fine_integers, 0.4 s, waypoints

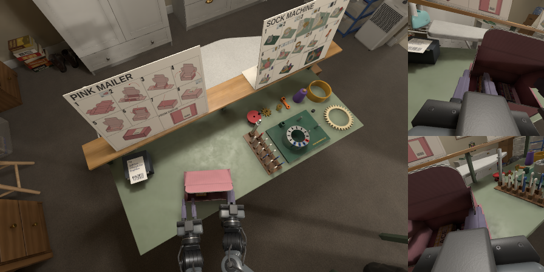R 308 -112 113, 98 -1 -20, -3 -100 -7, 2. L 252 64 122, 97 11 -20, 12 -99 4, 28. Base. Head 0 68. Camera 217 0 944, 37 0 -93, 0 -100 0
30827,-11210,11323,-24035,953,-19672,188,25155,6422,12228,-23883,-1754,-19594,2813,0,0,0,4,11871

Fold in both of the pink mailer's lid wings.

30870,-11191,11290,-23949,952,-19755,0,23199,5894,14993,-22597,3716,-18975,2813,2,-10,-2,15,11873
